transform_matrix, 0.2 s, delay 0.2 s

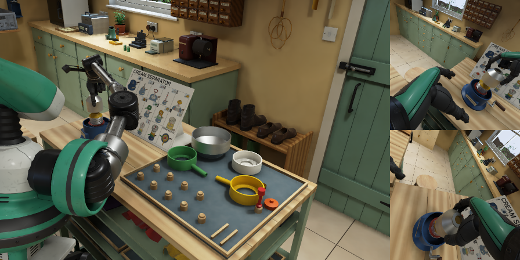R 678 70 191, 0 -1 -100, 91 40 -1, 63, tips 15 6 125, 24 84 126, 6 84 125, -10 43 56, -22 42 51. L 577 242 171, 25 -78 -57, -95 -31 1, 96, tips 15 12 123, 23 -106 124, 6 -106 125, -10 -40 66, -21 -39 60. Base. Camera -562 -569 738, 88 13 -45, 17 -98 5
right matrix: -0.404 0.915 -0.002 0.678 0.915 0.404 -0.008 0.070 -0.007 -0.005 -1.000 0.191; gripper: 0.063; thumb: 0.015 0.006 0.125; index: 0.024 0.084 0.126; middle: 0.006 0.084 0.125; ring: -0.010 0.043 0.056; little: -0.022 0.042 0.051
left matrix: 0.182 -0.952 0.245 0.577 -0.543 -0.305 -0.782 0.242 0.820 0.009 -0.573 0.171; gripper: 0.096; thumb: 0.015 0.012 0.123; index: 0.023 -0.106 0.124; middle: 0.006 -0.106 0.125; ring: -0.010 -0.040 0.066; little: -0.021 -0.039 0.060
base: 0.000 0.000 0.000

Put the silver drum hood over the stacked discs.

right matrix: -0.404 0.915 0.003 0.677 0.915 0.404 -0.007 0.069 -0.007 0.000 -1.000 0.185; gripper: 0.048; thumb: 0.016 0.023 0.124; index: 0.023 0.075 0.125; middle: 0.006 0.076 0.124; little: -0.021 0.042 0.051
left matrix: 0.181 -0.952 0.246 0.577 -0.543 -0.305 -0.782 0.242 0.820 0.008 -0.573 0.171; middle: 0.005 -0.106 0.125; little: -0.021 -0.038 0.061
